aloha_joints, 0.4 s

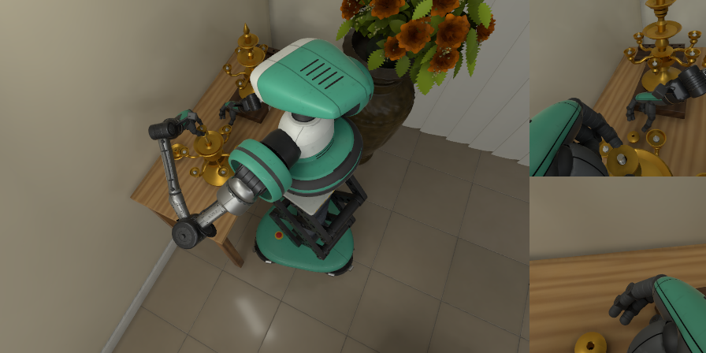R joints 44 36 -71 100 11 -49 102, 520 -22 782, 14 51 -85, 96 -27 0, 45, tips 15 17 124, 24 77 125, 6 77 125, -10 40 66, -22 39 59. L joints 27 53 -4 128 87 -85 16, 389 164 1048, -22 -33 -92, -81 59 -1, 17, tips 15 -25 124, 15 -69 125, 6 -45 63, -10 -43 56, -22 -42 50. Torso joints 270. Base. Camera -317 461 2022, 36 -28 -89, -74 -67 -9
[0.467, 0.928, -0.073, 2.227, 1.522, -1.479, 0.284, 0.18, 0.015, -0.025, 0.124, 0.015, -0.069, 0.125, 0.006, -0.045, 0.063, -0.010, -0.043, 0.056, -0.022, -0.042, 0.050, 0.768, 0.633, -1.234, 1.738, 0.184, -0.863, 1.776, 0.47, 0.015, 0.017, 0.124, 0.024, 0.077, 0.125, 0.006, 0.077, 0.125, -0.010, 0.040, 0.066, -0.022, 0.039, 0.059, 0.270, 0.000, 0.000, 0.000]

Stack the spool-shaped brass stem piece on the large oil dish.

[0.312, 0.919, -0.065, 2.229, 1.450, -1.388, 0.200, 0.02, 0.015, -0.035, 0.122, 0.017, -0.057, 0.122, 0.006, -0.045, 0.063, -0.010, -0.043, 0.056, -0.021, -0.042, 0.051, 0.768, 0.633, -1.234, 1.739, 0.182, -0.863, 1.777, 0.47, 0.015, 0.017, 0.124, 0.024, 0.076, 0.125, 0.006, 0.076, 0.125, -0.010, 0.040, 0.066, -0.021, 0.039, 0.059, 0.271, 0.000, 0.000, 0.000]
